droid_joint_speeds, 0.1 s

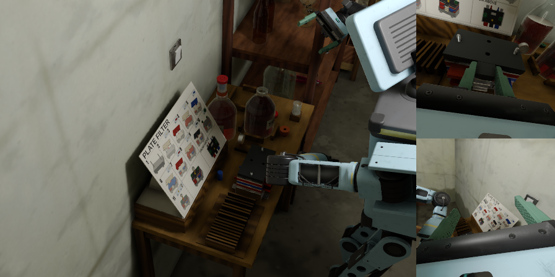R joints 59 59 -13 130 -79 47 -26, 394 -169 577, 47 88 -7, 81 -40 43, 110. L joints 82 3 -131 108 4 -107 -48, 404 29 107, 93 7 -36, 7 -100 -2, 35. Torso joints 511. Base. Camera 67 1290 1544, 31 -64 -71, -90 -44 0

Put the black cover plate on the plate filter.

[0.00, 0.00, 0.00, 0.00, 0.00, 0.00, 0.00, 0.00, -0.03, 0.02, 0.05, -0.05, 0.03, 0.04, 0.03, 0.77, 0.000, 0.000, 0.000, 0.00]
